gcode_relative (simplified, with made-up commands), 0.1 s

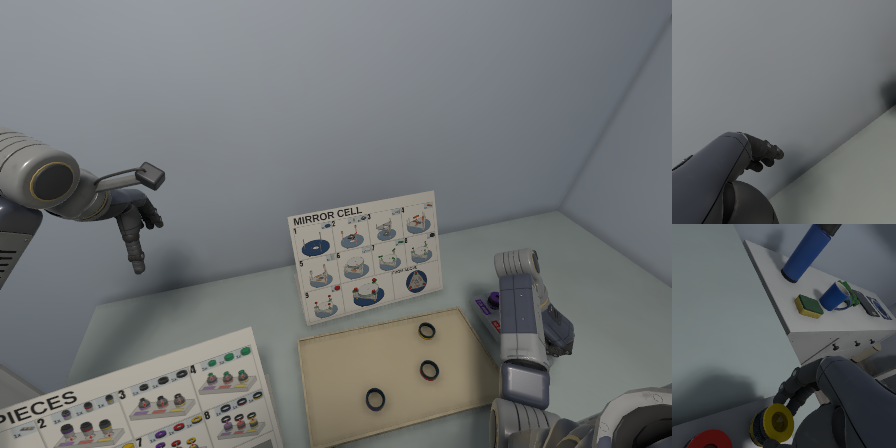R 355 -566 67, -1 0 -100, -73 -68 1, 30, tips 15 24 124, 24 70 125, 6 68 125, -10 43 56, -22 42 51. L 567 211 365, 0 0 -100, -100 0 0, 96, tips 15 12 123, 21 -106 124, 4 -106 125, -13 -107 122, -28 -104 102. Base. Camera 116 -20 716, 76 -19 -63, -24 -97 0

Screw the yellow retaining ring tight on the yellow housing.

T1 G91 G1 X-0.5 Y-0.2 Z0.1 A0.0 B0.0 C0.0 S31.7
T1 M100 (thumb) -0.2 -2.2 0.0
T1 M100 (index) 0.2 1.7 0.1
T1 M100 (middle) -0.1 2.2 0.1
